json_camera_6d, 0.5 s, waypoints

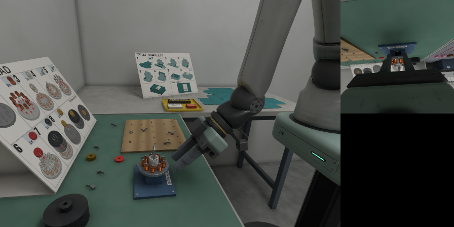R 20 119 479, -73 67 14, 15 36 -92, 32. Base. Camera 1133, 4 -94 -35
{"arm": {"position": [0.020, 0.119, 0.479], "rotation": [0.672, 0.647, 0.361, 0.150, 0.358, -0.922], "gripper": 0.032}, "base": [0.000, 0.000, 0.000]}

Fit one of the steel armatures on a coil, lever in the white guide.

{"arm": {"position": [0.022, 0.118, 0.478], "rotation": [0.601, 0.707, 0.372, 0.158, 0.351, -0.923], "gripper": 0.032}, "base": [0.000, 0.000, 0.000]}
